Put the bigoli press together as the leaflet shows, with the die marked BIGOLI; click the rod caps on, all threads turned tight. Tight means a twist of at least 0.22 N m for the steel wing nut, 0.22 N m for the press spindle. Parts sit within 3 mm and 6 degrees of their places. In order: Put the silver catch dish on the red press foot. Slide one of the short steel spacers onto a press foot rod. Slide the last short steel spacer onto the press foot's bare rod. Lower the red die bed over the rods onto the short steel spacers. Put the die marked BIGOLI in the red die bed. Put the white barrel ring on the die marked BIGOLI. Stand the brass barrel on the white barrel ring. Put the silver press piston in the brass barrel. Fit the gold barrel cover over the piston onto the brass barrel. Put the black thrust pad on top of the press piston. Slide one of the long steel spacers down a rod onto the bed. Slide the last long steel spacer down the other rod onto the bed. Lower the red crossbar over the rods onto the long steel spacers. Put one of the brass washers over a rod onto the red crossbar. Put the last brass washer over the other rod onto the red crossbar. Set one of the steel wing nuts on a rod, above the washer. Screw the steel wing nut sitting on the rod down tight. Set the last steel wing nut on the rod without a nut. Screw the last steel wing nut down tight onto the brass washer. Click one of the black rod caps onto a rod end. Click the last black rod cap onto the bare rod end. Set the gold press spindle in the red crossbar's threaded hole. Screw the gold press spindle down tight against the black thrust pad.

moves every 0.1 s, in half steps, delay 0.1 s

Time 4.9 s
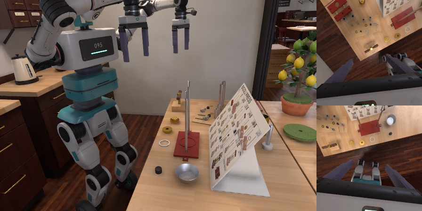C524 R476540474500600500445500416128e424489422 L533547553500600500445500416128e483484609

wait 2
L501500504
L499500510500498500500
L499502518498496499500e491504512
L500504525498496501500e487506517
L499504529498496501500e486510521
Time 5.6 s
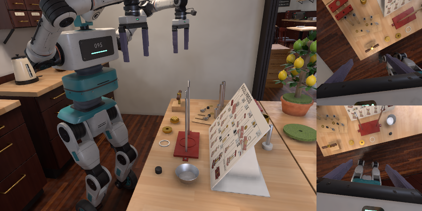C524 R476540474500600500445500416128e424489422 L533547556500600499447499415128e482485611

L497506534498494501500e485512525
L496508538496494501500e482516528
L494512540495494503500e482518530
L492518539495494505500e482524530
L490522539493496504500e481528532
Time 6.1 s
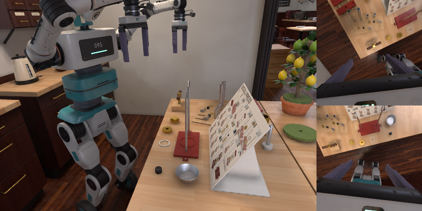C524 R476539474500600500445500416128e424489422 L532549565498600495452494413128e478489618

L486526538492496506500e481534534
L483530533492498508500e484536531
L481536524492500508500e486540529
L479540517490502508500e488544528
L477542508489504510500e493550525
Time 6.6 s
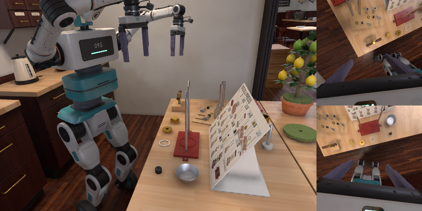C524 R476540474500600500445500416128e424489422 L528558574492599485454483413128e473499627

L475544500489506511500e501552519
L476544489489510510500e504554516
L478544482489512510500e507556512
L478542474489514510500e515554504
L480540466492514508500e521552499
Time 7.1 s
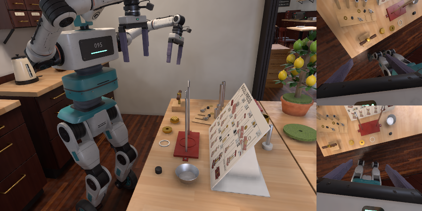C524 R476540474500600500445500416128e424489422 L521570571482595475449469420128e473513632

L485536461494512507500e529552493
L491532454497508505500e532544488
L498530452501506502500e541536480
L505524450504504501500
L511518449507502498500
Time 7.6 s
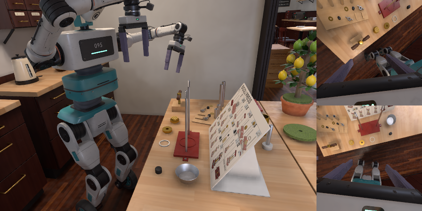C524 R476540474500600500445500416128e424489422 L519579560475593474443464426128e481526630

Re500500500 L515514450511498497500e547516463
L517508453512498493500e545504462
L523502450515496490500e549498457
Re500498500 L522498456514496487500e542492459
Re499500502 L521496466514496487500e532486465
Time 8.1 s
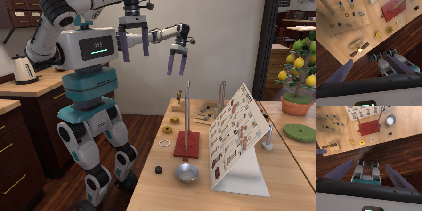C524 R476540474500600500445500416128e424488422 L523581546481597485443476421128e494529619

L522492471512496487500e528484466
L521488475512496487500e522480471
L520488480510496486500e520480472
L517488484509496488500e514478479
L514490487507498489500
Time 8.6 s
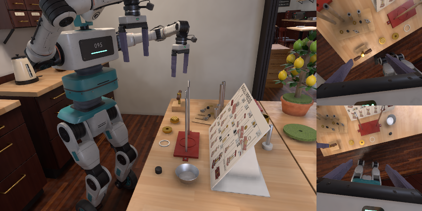C524 R476539474500600500445500416128e424488422 L529579540493600495444492417128e501525610

L513490489506498491500
L510492492504498493500
L507494496
L502498499501500498500e501490496
hold
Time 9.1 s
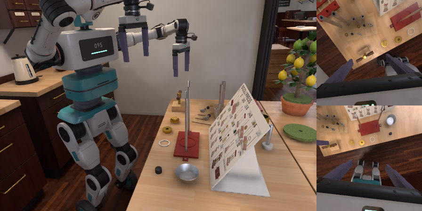C524 R476540474500600500445500416128e424488422 L532577537500600500445499416128e504522606

L500500500
hold
hold
hold
R498500506504502501500
R498502514508506500500
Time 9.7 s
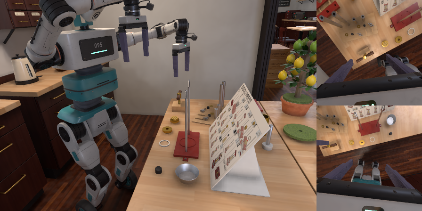C524 R476540474500600500445500416128e424488422 L532577537500600500445500416128e504521606

R498504522512510501500
R498506532518514501500e496504493
R497504543526520503500e491502487
R495498550531526506500e491504485
R495494559537530510500e490508483
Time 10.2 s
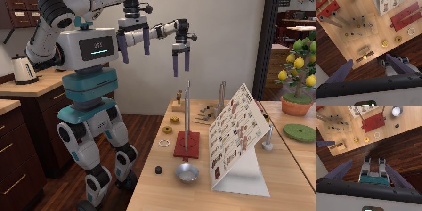C524 R475541481500599515436511424128e423489420 L532577538500600500445500416128e504521606

R495488567541534511500e489510480
R498478572545540516500e487512478
R501466575550546522500e486512476
R505452574555552527500e484514473
R511440569559556534500e481516470
